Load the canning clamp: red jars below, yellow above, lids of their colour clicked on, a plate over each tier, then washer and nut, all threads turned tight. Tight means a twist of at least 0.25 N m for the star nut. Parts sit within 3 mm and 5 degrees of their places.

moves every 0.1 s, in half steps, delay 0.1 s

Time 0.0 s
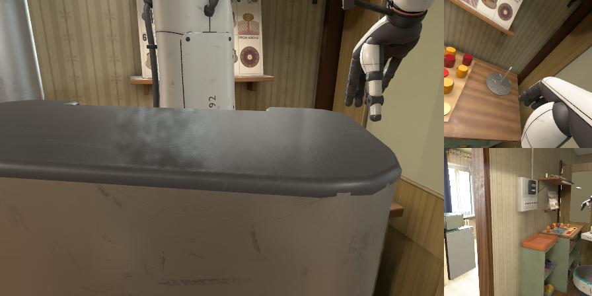C519 R579535421500600500512500599136t521485675i530648677m506649678r482650673l460647646e491476336

hold
B500496503
B500487512
R502500499 B499474524
B499462535
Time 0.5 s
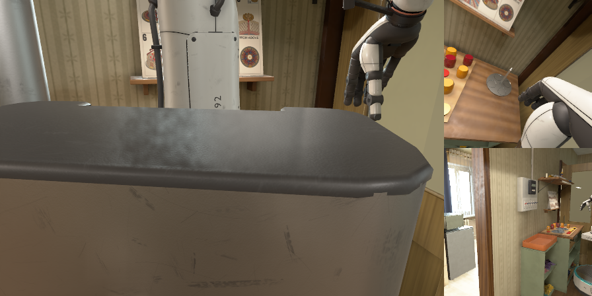C519 R580535423500600501510499599136t521484675i530648677m506649678r482650673l460647646e493476336

B500452544
B501445551
B501438558
B501436559
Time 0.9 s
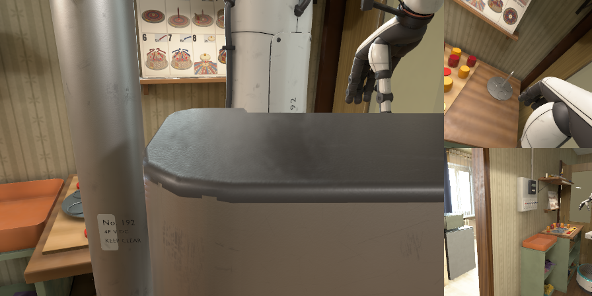C519 R588535433500600500494500600136t521484675i530648677m506649678r482650673l460647646e518476333

B501436559
R501500502 B501441554
B500447550
B500456542
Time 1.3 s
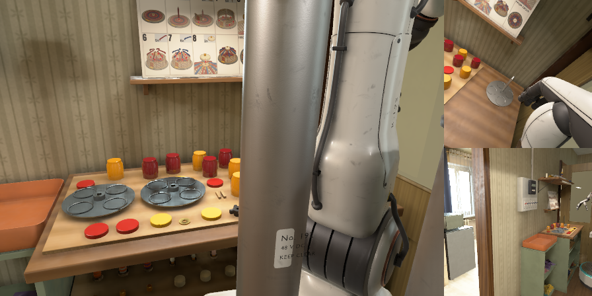C519 R595535445499600500477500597136t521484675i530648677m506649678r482650673l460647646e542476335

B500467532
B500478521
B499490510
hold
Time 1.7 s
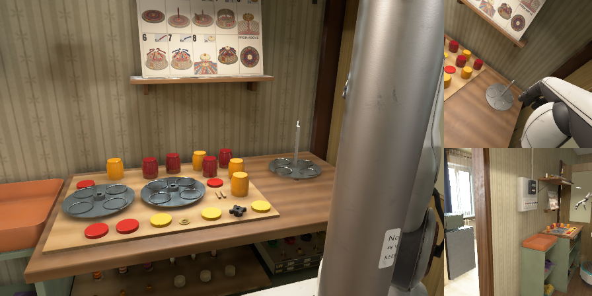C519 R597535450499600500470500596136t521484675i530648677m506649678r482650673l460647646e552476337

hold
hold
hold
hold
